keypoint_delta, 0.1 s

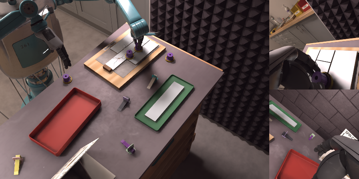R -339 880 866, 0 100 0, 69 0 -73, 96, tips 15 -12 123, 21 106 124, 4 106 125. L -17 1064 1126, 0 100 0, 23 0 -97, 21, tips 14 -28 124, 24 -64 125, 7 -64 125. Base. Camera 1130, -3 79 62, 100 3 0

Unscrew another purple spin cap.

R500500500 L500501500498500504502500496t500501500i500499500m500499500
